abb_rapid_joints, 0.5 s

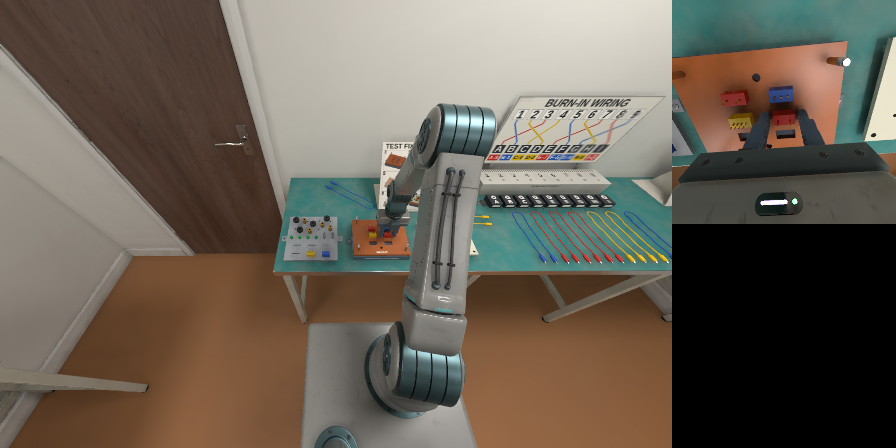R joints 10 42 3 111 -4 28 -3, 529 -64 857, -1 0 -100, -1 -100 0, 40. Torso joints 565. Base. Camera 0 149 1571, 63 -1 -78, -1 -100 0
MoveAbsJ [10.2,41.7,3.1,111.2,-4.5,27.6,-3.5], vmax, fine, tool0;
g_MoveTo 39.8;
Set_torso [565.5];
Set_base [0.0,0.0,0.0];

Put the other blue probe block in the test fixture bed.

MoveAbsJ [8.0,34.8,3.5,113.0,-3.7,32.6,-1.5], vmax, fine, tool0;
